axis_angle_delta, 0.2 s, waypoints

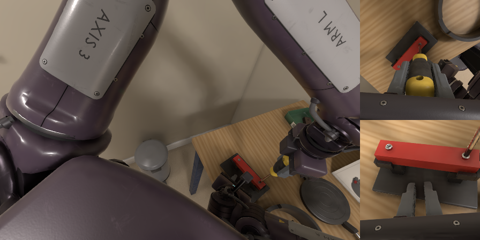R 385 -12 884, 73 -7 -68, -10 -100 -1, 13. L 404 -76 1079, 1 1 -100, -95 -30 -1, 32. Base. Camera 110 43 1507, 48 36 -80, 60 -80 0

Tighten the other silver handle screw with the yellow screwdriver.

right position: 0.0 -0.1 -0.7; rotation: 0.00 0.99 0.12 0.8
left position: 0.0 0.1 -0.5; rotation: 0.00 0.01 -1.00 27.8; gripper: 0.0
base: 0.0 0.0 0.0
